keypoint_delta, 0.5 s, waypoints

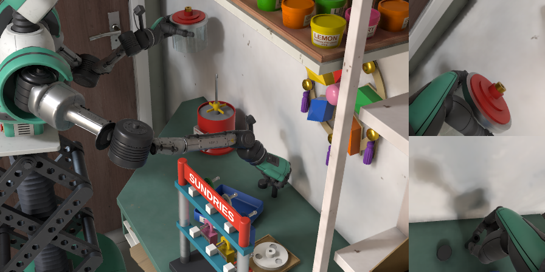R 206 1097 1335, 3 98 21, 99 0 -15, 5, tips 15 32 124, 16 60 125, 7 45 62, -10 43 56, -22 42 51. L -55 791 1760, 98 11 19, 19 0 -98, 96, tips 14 14 122, 20 -112 120, 3 -110 124, -13 -110 121, -29 -104 102. Base. Camera 1147, 0 57 82, 100 0 0

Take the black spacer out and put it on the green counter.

R499500499489500503512500499t500492500i499509500m500500502r500499502l501499500 L499499501499500501504500493t499476504i500505502m501517502r502510502l501505503 B500500500
